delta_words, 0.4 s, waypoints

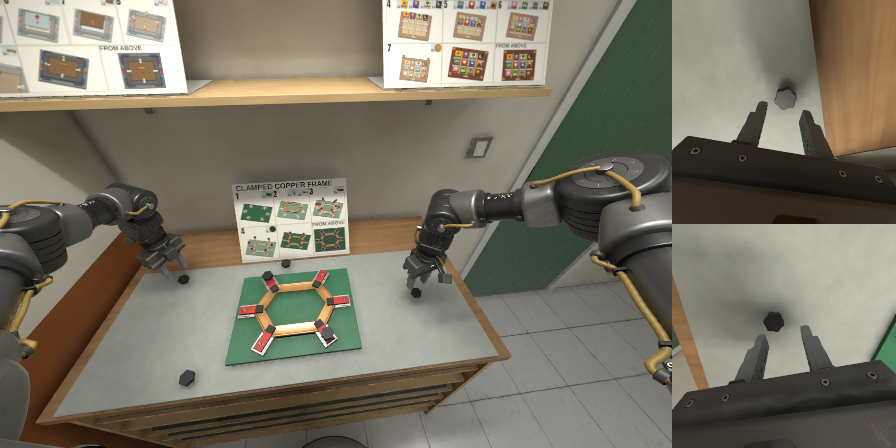R 252 593 415, 0 100 0, -91 0 -41, 43. L -534 610 472, 0 100 0, 36 0 93, 43. Base. Camera 689, 0 65 76, 100 0 0

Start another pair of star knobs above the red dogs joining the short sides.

R right 16 down 38 away 7 ccw 9 L left 2 down 27 away 1 ccw 1 B500500500
